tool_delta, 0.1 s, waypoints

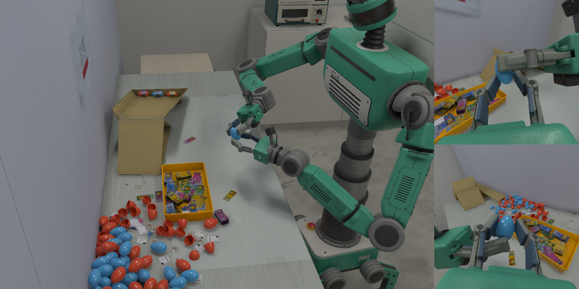R 76 763 1235, -52 14 -84, -75 41 53, 31. L 87 789 1231, -82 -4 56, 56 -25 79, 27. Base. Camera 995, 1 55 83, 100 -2 0

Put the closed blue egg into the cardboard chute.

R499500499500498501469 L508500503500502501491 B500501500
